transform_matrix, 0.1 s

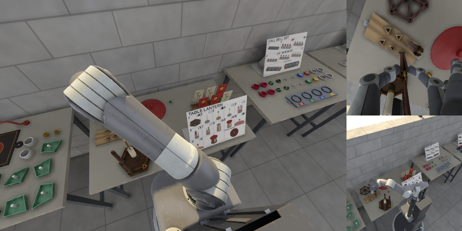R 583 315 944, 4 -6 -100, 49 -87 7, 16, tips 0 -21 175, 30 117 163, 0 18 177, -30 118 163. Base. Camera 9 133 1680, 55 -19 -81, -33 -95 0
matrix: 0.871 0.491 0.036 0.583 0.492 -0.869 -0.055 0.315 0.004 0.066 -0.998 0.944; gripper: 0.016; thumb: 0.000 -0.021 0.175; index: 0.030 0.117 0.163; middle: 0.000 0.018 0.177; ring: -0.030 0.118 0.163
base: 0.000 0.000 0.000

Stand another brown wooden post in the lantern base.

gripper: 0.002; thumb: 0.000 -0.006 0.169; index: 0.030 0.109 0.169; middle: 0.000 -0.004 0.167; ring: -0.030 0.110 0.169
